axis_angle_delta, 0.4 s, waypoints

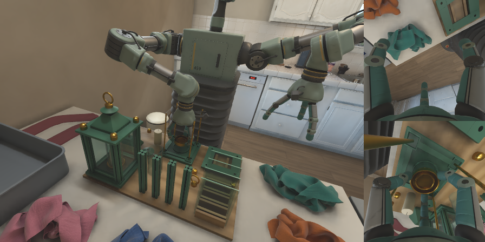R 362 -1 80, 0 0 -100, 100 -7 0, 58, tips 0 -36 147, 33 19 146, -33 19 146. L 336 374 262, 0 0 -100, 0 -100 0, 142, tips 0 82 147, 71 -41 147, -71 -41 147. Base. Camera 963 186 530, -83 -27 -50, -36 93 9

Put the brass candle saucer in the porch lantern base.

right position: 0.1 0.0 -1.9; rotation: 0.56 -0.80 0.22 0.2; gripper: 4.4; thumb: 0.0 1.2 -0.3; index: -1.4 -0.9 -0.4; middle: 1.4 -0.9 -0.4
left position: 0.0 0.0 0.0
base: 0.0 0.0 0.0
